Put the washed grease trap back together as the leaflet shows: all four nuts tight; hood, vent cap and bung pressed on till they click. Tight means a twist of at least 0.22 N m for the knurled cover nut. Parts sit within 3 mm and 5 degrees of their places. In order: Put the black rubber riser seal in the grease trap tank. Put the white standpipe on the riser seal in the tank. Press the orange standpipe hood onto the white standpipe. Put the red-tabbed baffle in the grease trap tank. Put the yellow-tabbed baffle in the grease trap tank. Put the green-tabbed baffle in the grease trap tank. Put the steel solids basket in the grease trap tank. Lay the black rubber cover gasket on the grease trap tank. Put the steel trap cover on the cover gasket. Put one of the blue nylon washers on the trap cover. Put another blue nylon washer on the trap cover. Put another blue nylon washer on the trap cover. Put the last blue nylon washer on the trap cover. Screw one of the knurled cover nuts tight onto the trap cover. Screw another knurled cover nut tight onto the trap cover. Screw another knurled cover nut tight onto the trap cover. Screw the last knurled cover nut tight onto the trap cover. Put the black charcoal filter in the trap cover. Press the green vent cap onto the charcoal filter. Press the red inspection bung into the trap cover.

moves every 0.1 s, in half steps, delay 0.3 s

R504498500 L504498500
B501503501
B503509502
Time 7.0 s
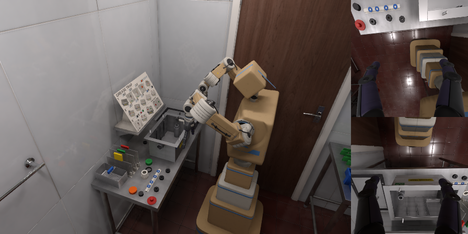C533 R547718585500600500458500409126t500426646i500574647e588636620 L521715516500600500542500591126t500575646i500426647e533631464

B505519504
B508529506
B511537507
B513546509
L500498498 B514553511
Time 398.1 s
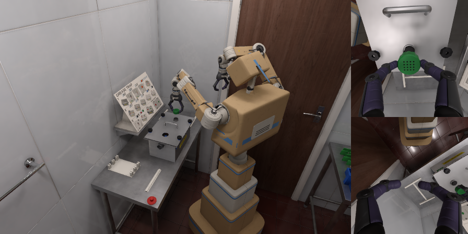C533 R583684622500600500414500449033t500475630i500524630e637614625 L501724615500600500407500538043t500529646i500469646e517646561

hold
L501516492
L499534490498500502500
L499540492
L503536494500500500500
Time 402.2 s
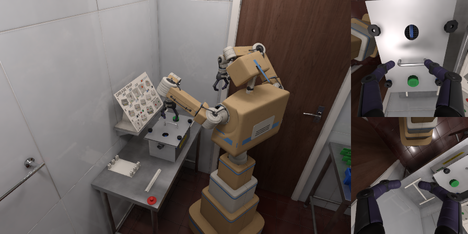C533 R582684622500600500414500449033t500475630i500524630e637614625 L490719580500600500407500537064t500540646i500460647e490633527

L504496502
L504496502
hold
hold
hold
B501499503
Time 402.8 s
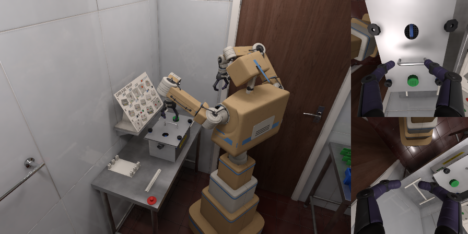C533 R582684622500600500414500449033t500475630i500524630e637614625 L490719580500600500407500537064t500540646i500460647e490633528

B503498513
B506497526
B508496539
B511494551
B514493560
B516493569
B517492575
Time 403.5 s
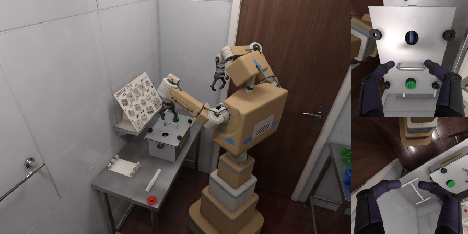C533 R574685623500600500419500442033t500475630i500524630e626614631 L486719573500600500404500529064t500540646i500460647e491633519

B518491579
B518491580
B517492576
B517493573
B516493568
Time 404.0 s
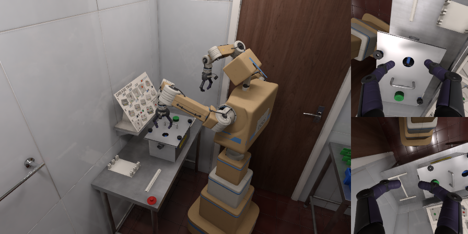C533 R551684620500600500436500423033t500475630i500524630e598614641 L478719549500600500400500504064t500540646i500460647e497633497

B513494558
B510495547
B508496535
B505497522
B502499509
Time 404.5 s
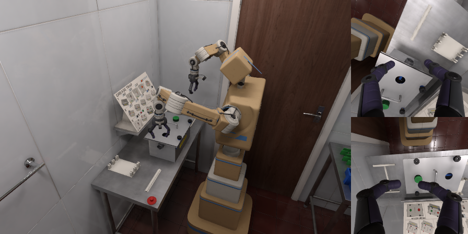C533 R529685612500600500456500410033t500475630i500524630e572614644 L476719526500600500402500480064t500540646i500460647e506633480

hold
hold
hold
hold
L499500486t500493501i500507500
